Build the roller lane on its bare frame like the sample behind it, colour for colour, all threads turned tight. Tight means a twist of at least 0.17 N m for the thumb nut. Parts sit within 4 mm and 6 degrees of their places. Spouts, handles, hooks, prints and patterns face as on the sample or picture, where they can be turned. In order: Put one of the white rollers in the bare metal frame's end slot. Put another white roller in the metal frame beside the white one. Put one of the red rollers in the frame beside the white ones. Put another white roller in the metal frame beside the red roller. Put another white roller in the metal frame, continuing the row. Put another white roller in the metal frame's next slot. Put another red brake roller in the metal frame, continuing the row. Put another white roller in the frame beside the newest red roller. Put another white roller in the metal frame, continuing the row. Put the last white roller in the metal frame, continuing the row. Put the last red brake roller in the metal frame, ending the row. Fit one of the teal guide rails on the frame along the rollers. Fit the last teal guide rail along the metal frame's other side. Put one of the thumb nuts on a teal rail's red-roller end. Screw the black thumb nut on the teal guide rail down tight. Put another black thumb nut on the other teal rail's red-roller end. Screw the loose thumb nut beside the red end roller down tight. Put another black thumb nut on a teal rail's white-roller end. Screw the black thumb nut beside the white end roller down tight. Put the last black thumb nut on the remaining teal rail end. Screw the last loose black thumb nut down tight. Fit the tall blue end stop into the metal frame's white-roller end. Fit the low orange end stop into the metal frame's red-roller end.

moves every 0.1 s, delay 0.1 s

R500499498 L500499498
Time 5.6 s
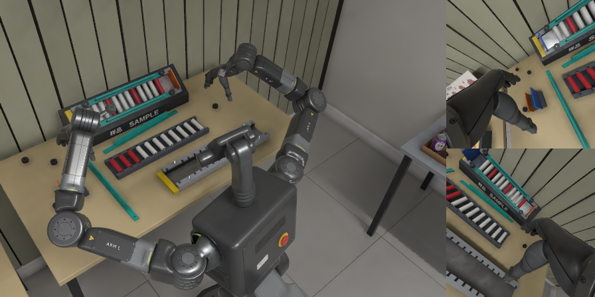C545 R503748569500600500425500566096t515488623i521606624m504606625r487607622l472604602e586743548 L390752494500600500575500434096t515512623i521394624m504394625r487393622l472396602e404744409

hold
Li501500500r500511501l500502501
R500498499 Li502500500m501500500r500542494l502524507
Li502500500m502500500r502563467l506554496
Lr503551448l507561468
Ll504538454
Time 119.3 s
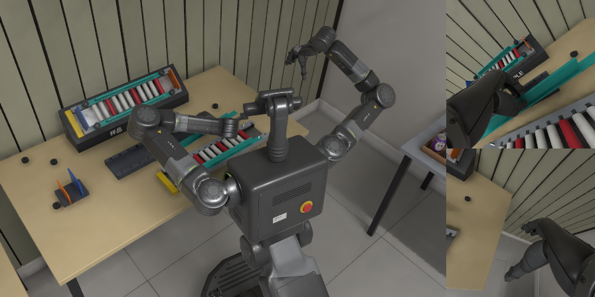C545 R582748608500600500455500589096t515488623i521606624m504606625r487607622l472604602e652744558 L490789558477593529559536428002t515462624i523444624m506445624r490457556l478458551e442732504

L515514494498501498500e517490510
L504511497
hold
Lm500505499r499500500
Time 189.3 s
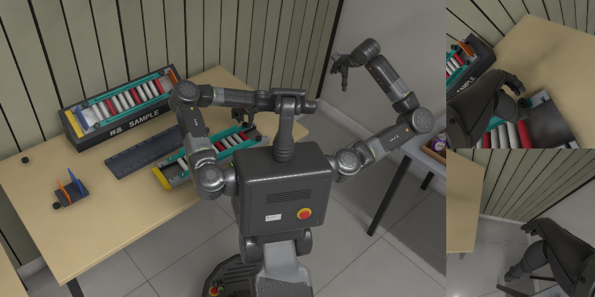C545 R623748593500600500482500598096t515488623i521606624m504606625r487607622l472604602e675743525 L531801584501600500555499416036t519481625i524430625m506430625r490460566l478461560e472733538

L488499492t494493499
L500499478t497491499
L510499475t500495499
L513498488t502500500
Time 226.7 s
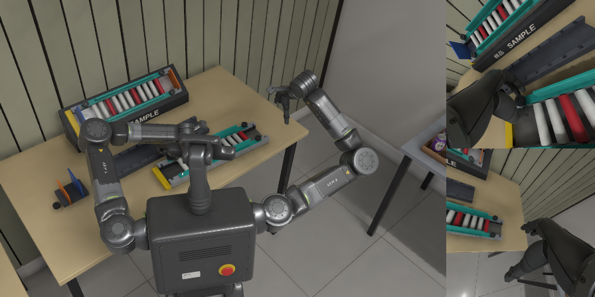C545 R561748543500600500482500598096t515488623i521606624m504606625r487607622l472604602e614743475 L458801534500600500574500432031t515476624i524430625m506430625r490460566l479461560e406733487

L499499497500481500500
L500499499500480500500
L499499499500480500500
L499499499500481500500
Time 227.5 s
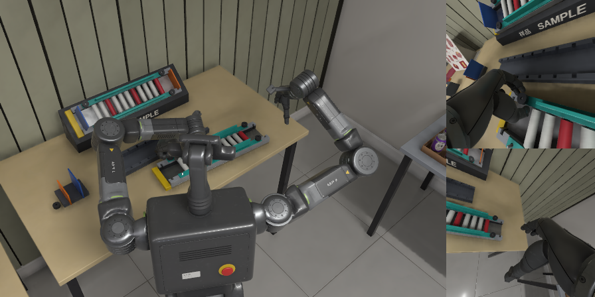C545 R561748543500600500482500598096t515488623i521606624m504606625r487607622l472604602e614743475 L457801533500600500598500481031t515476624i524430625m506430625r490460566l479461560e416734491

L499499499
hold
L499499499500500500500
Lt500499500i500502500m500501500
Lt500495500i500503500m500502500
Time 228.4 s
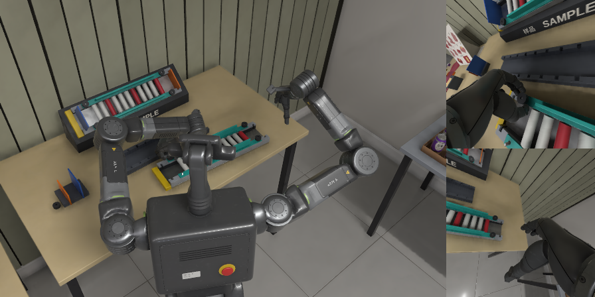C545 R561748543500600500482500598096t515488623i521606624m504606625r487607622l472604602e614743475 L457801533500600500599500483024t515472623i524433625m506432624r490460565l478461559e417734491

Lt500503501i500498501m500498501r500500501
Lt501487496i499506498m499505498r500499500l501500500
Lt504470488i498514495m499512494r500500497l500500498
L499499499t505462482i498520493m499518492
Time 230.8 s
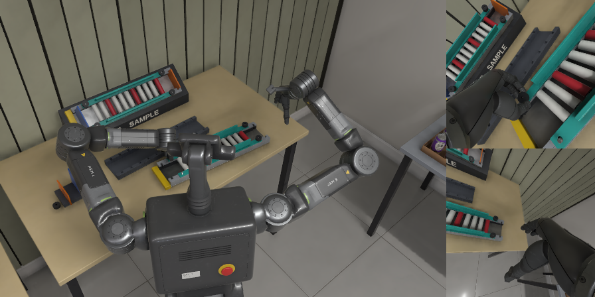C545 R561748543500600500482500598096t515488623i521606624m504606625r487607622l472604602e614742475 L456801534500600500519500402016t521467623i524434625m505439624r490457556l478458551e391731479

L501498498500521500500
L501498498500514499500t488471487
L501499498500507499500
Lt485471486
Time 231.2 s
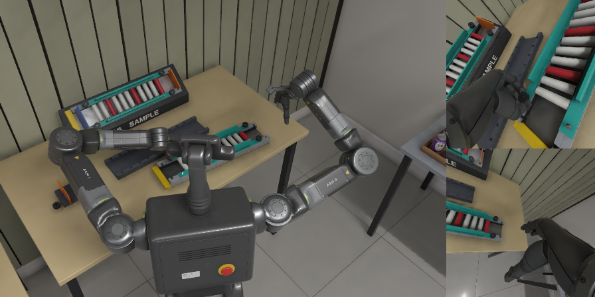C545 R561748543500600500482500598096t515488623i521606624m504606625r487607622l472604602e614743475 L456801534500600500498500400015t524467623i523433625m505440624r490457556l478458551e386732475

hold
Lt484473487m501507496
Lt492486495i499510497m501504498
Lt501500500i500501500m500501500
Lt500501500i500499500m500499500
Lt498502500i500499500m500498500
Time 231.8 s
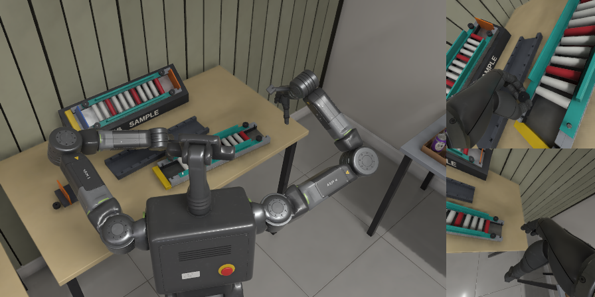C545 R561748543500600500482500598096t515488623i521606624m504606625r487607622l472604602e614743475 L456801534500600500496500400017t527468623i523431626m505440624r490457556l478458551e386732475

Lt497502500i500498500m500497500
Lt497503500i500498500m500496500
Lt494508501i501495500m500491501r500502504l500501503
Lt493507501m501489502
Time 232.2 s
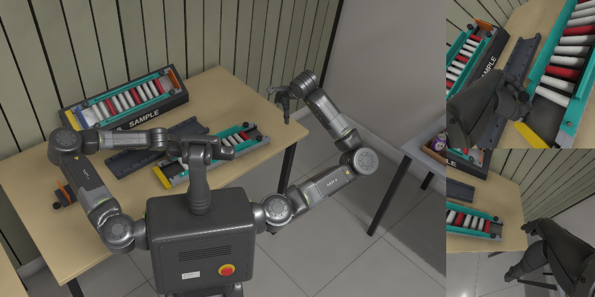C545 R561748543500600500482500598096t515488623i521606624m504606625r487607622l472604602e614743475 L456801533500600500496500400022t524470623i523429626m505438623r490457556l478458551e386732475

Lt493505501i500498500m502489502r500502507l501502506
L499499499500500500500i500502500m502497501r500500504
Lt497501500i500504500m501501500r500500504l500500503
Ll500500502
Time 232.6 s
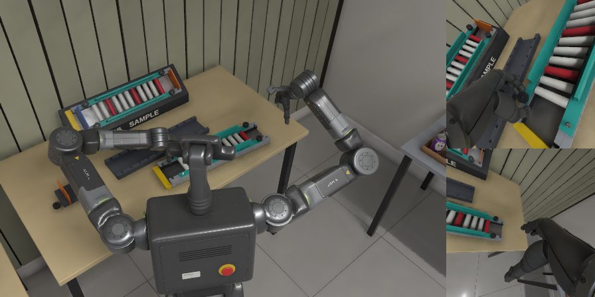C545 R561748543500600500482500598096t515488623i521606624m504606625r487607622l472604602e614743475 L457801533500600500495500400034t516477624i524427626m507427626r490459563l479461557e386732475

Lr500500502l500500502
hold
Lr500501501
L500498499r500501501
L500494501
L500488503
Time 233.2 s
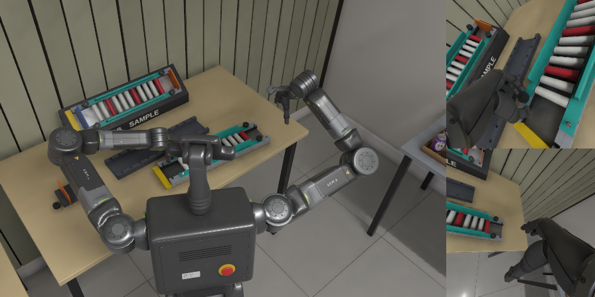C545 R561748543500600500482500598096t515488623i521606624m504606625r487607622l472604602e614743475 L457801533500600500495500400033t515477624i524429626m507429625r490460565l478460559e386732475

L497475500500499500500
L490465495500497500500t500501500i500499500m500499500e494481487
L474465485500493500500e483480476
L459473476500489500500t500501500
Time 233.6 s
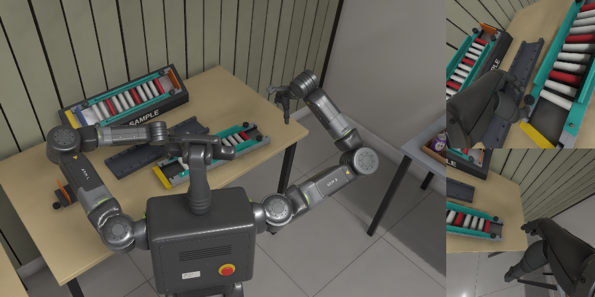C545 R561748543500600500482500598096t515488623i521606624m504606625r487607622l472604602e614743475 L456793534500600500497500400033t515477624i524429626m507429625r490460566l478460559e385728473

L450485471500487500500
L447493470500486500500
L446498470500485500500e468505458
L445499469499485500500
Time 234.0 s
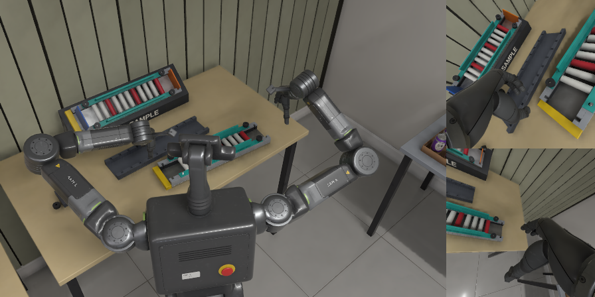C545 R561748543500600500482500598096t515488623i521606624m504606625r487607622l472604602e614743475 L438786524500600500513500401034t515478624i524429626m507428625r490460566l478460559e373726459

L445499468499485500500
L445498468499485500500
L446499469500485501500
L446499469500485501500e481521450
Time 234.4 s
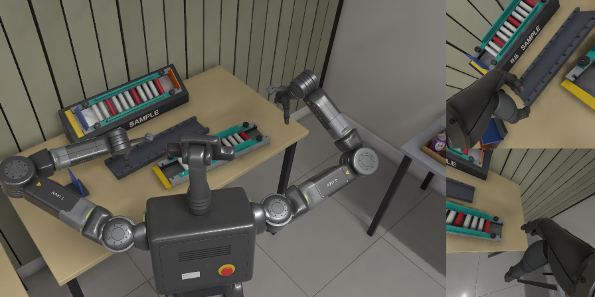C545 R561748543500600500482500598096t515488623i521606624m504606625r487607622l472604602e614743475 L417786512501600500533500406035t515478624i524429626m507428625r490460566l478460559e361731440

L447499470500485501500e484524450
L446498469499485500500e488527449
L445498469499485500500
L446499469499485501500
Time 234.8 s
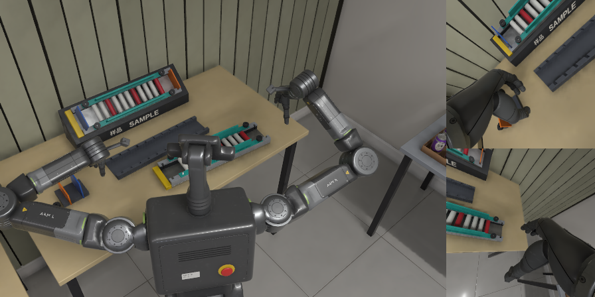C545 R561748543500600500482500598096t515488623i521606624m504606625r487607622l472604602e614743475 L396785500501600501552500415035t515478624i524429626m507428625r490460566l478460559e354741420

L446499469500485501500
L447500470500486501500
L449508471500486500500
L453520473499487501500e509532467
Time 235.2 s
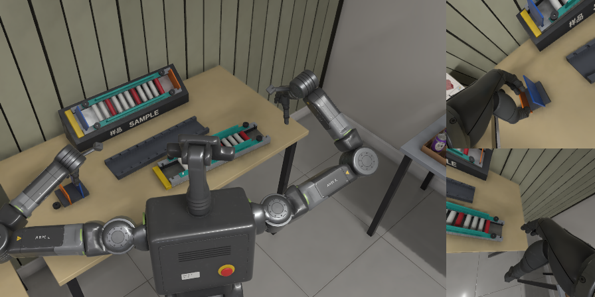C545 R561748543500600500482500598096t515488623i521606624m504606625r487607622l472604602e614743475 L374785488501600501568500426035t515478624i524429626m507428625r490460566l478460559e353755402

L464535480499490501500
L477543487500493501500
L488540494
L496528497
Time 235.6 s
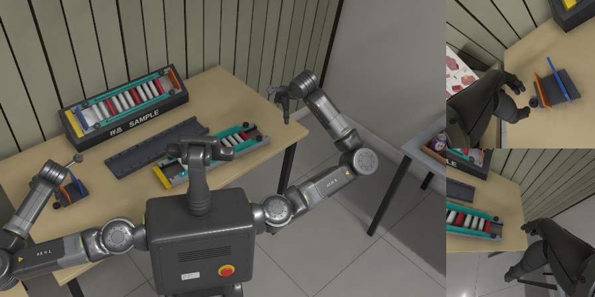C545 R561748543500600500482500598096t515488623i521606624m504606625r487607622l472604602e614743475 L359797480500600500578500437035t515478624i524429626m507428625r490460566l478460559e357766389

L500514500
L501504500500500500500
hold
hold
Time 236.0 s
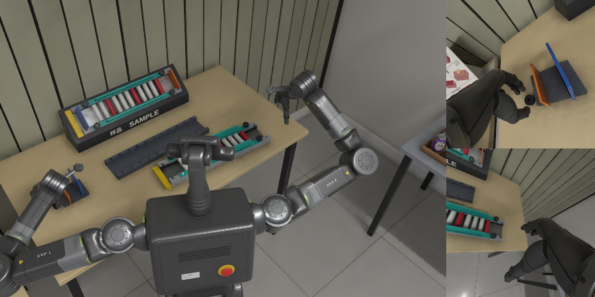C545 R561748543500600500482500598096t515488623i521606624m504606625r487607622l472604602e614743475 L358805479500600500578500438035t515478624i524429626m507428625r490460566l478460559e358766387

hold
hold
L501499501
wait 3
L502505501
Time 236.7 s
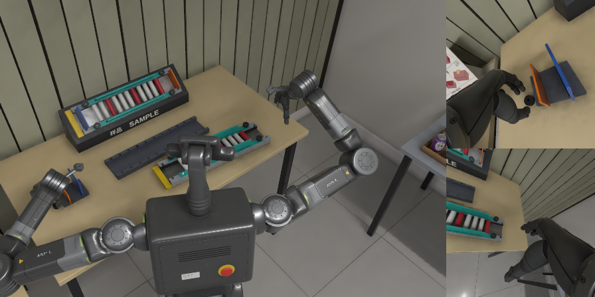C545 R561748543500600500482500598096t515488623i521606624m504606625r487607622l472604602e614743475 L359805479500600500578500438035t515478624i524429626m507428625r490460566l478460559e358766387

L502511501
L502516501
L501515500
L500509500
